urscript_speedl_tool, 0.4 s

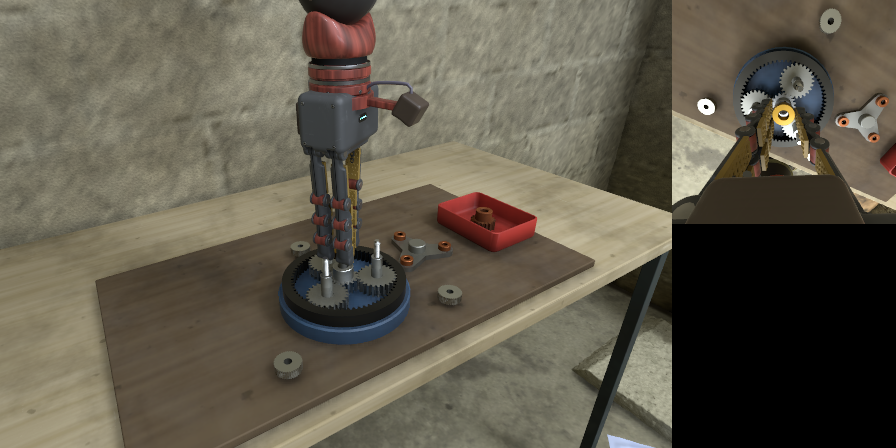R 0 262 465, -1 100 0, 48 0 88, 28. Base. Camera 367, -2 46 89, 100 3 0

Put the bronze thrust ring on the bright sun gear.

speedl(in_tool([-0.001, 0.000, 0.021, 0.00, 0.00, 0.00]), a=5)
rq_move(212)
set_base([0.000, 0.000, 0.000])
